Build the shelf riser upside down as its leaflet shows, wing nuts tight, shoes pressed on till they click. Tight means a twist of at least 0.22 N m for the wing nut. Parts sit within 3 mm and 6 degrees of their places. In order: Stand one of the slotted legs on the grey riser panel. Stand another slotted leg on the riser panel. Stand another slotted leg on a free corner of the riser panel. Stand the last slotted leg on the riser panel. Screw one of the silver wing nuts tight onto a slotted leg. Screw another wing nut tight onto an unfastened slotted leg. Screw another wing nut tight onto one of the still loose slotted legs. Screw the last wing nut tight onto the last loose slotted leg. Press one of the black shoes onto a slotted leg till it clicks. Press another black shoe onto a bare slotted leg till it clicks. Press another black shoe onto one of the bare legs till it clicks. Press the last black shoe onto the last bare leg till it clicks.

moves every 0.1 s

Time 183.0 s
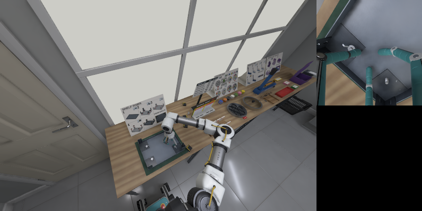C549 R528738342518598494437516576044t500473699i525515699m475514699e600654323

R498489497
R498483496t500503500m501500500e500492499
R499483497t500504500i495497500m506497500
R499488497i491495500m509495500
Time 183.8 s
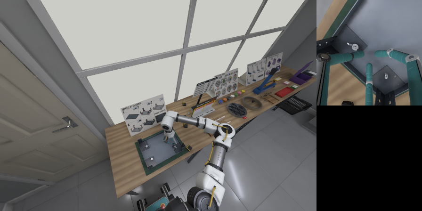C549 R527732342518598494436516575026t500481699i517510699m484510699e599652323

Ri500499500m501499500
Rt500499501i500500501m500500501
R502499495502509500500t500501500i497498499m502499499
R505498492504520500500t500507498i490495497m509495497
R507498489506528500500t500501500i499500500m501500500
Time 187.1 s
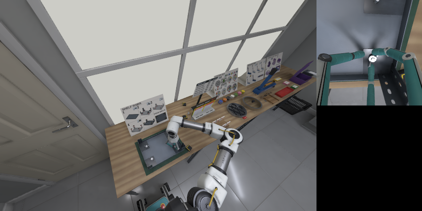C549 R533737334514599495599486497026t500482699i518503699m484515700e609656316

R500499499502511500500m502485498
R500498499502511500500i497516501m502484498
R500498499502511499500i496517501m502483498
R500498499502511499500i496518501m502482497
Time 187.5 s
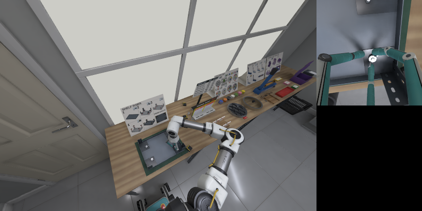C549 R534737334513599495598486486026t500482699i518503699m484515700e609654315

R499499498502511499500i496519500m502481497
R500499498502511500500i495520500m502480497
R500498498502511500500i495521500m502478496
R500498498501509500500i495522500m502477496
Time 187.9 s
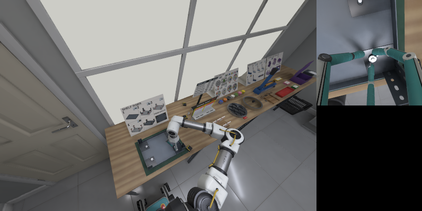C549 R533737334513599495595486473026t500482699i518503699m484515700e609654315

Ri494523500m502476496
Ri494524500
Ri494525500m502475496
R499498498501501499500i493526500m502474495
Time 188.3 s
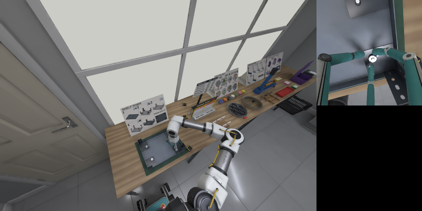C549 R533737334513599495595486471026t500482699i518503699m484514700e609654315

Ri493527500m502473495
Ri492528499m503472495
R499498497501501500500t500498500i494529499m501472495
R499498497500493500500t500495500i497532499m498473495
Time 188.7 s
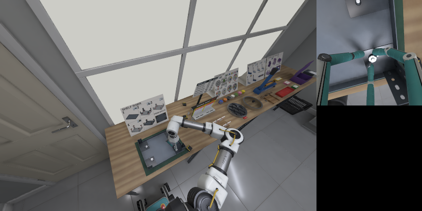C549 R533737334513599495595486472027t500480700i518504699m483514700e609654315

R499498496498482501500i497534498m497473494
R500498496497474501500i497535498m496473494
R500497496496471501500i497534499
R500494495496470501500i498533499m496475496
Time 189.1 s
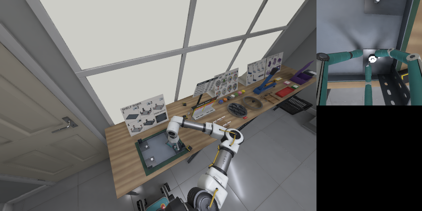C549 R533737333513599495599487505032t500477700i518511698m479507699e609655315

R500489495497471501500i499522501m498486498e503497497
R502476498498479500500i499512501m504501500e504491496
R505463501501489500500i497506500m502518503
R511465515509500501500i499490500m501515503
